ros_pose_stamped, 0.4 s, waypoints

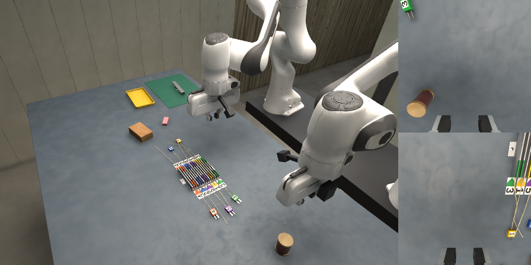R 584 -146 108, 0 0 -100, 100 7 0, 20. L 554 278 107, 0 0 -100, -100 -7 0, 32. Camera 997 544 642, -37 -71 -60, -89 46 0
right_pose: {position: {x: 0.5844, y: -0.1455, z: 0.1082}, orientation: {x: -0.680, y: -0.733, z: -0.001, w: 0.001}}
right_gripper: {position: 0.0200}
left_pose: {position: {x: 0.5544, y: 0.2776, z: 0.1071}, orientation: {x: 0.731, y: -0.682, z: 0.000, w: 0.001}}
left_gripper: {position: 0.0320}

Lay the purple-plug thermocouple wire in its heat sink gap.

finished: true
